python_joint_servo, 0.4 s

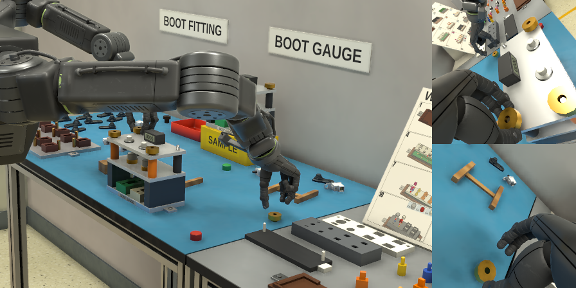R joints 102 51 -124 99 59 -40 61, 587 -241 44, 0 0 -100, 99 11 0, 42, tips 13 13 105, 20 67 106, 5 67 105, -9 34 55, -18 33 50. L joints 116 50 -120 121 100 -36 -2, 444 89 138, 1 0 -100, -39 92 0, 20, tips 13 -22 104, 20 -55 105, 4 -54 105, -8 -36 47, -18 -35 43. Torso joints 653. Base. Camera -309 -1332 549, 54 80 -27, 83 -55 4
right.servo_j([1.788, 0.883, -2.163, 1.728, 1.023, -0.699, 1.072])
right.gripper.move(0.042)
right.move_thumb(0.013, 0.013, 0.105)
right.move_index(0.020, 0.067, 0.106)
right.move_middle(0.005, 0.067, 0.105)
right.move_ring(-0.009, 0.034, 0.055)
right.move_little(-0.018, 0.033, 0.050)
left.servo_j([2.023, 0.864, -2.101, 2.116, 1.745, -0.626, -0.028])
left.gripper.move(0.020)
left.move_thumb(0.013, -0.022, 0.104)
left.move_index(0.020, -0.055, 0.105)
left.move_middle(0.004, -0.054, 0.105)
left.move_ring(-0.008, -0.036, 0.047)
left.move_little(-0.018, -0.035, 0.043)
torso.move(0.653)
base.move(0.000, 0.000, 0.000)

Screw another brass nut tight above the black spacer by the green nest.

right.servo_j([1.791, 0.887, -2.162, 1.739, 1.015, -0.705, 1.080])
right.move_thumb(0.013, 0.012, 0.105)
right.move_little(-0.018, 0.033, 0.049)
left.servo_j([2.000, 0.878, -2.072, 2.103, 1.817, -0.648, -0.151])
left.gripper.move(0.000)
left.move_thumb(0.012, -0.052, 0.092)
left.move_index(0.017, -0.038, 0.099)
left.move_middle(0.004, -0.036, 0.097)
left.move_ring(-0.008, -0.035, 0.048)
base.move(0.000, 0.000, -0.001)
